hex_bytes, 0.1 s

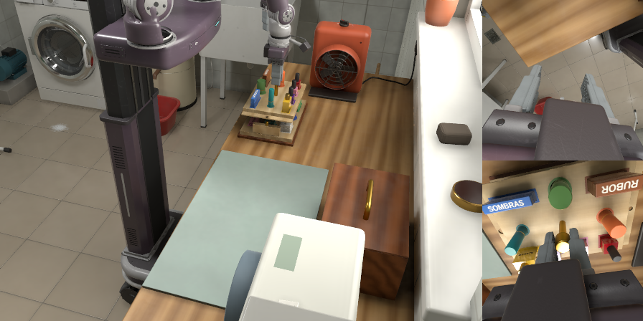R 127 711 1413, 0 100 1, 28 -1 96, 21. L 130 662 1772, 0 100 -1, -80 -1 -61, 60. Base. Camera 1722, 1 60 80, 100 -1 0

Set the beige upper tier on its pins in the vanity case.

7FB7FD83D800800800FF98008008008008008005D1800800800
